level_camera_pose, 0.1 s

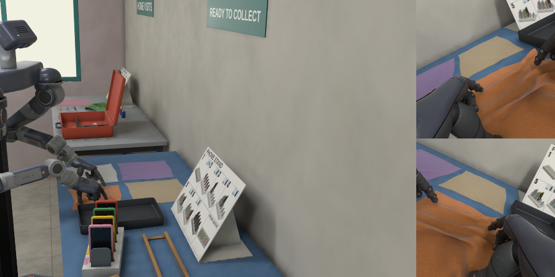R -452 799 1768, 5 95 30, 95 -13 27, 55, tips 16 4 125, 15 105 123, 6 43 74, -9 40 66, -21 39 60. L -492 799 1917, 20 95 -23, -95 14 -27, 59, tips 16 0 124, 15 -106 124, 6 -43 74, -10 -40 66, -21 -39 59. Base. Camera 820, 1 28 96, 100 -4 0
R387700692505595530595487527055t500500500i500500500m500500500r500500500l500500500 L377700729520595477405514473059t500500500i500500500m500500500r500500500l500500500 B500500500

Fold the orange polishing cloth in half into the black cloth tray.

R385701691505595530595486527066t498489498r500501499 L375701729520595477405514473067t498508498
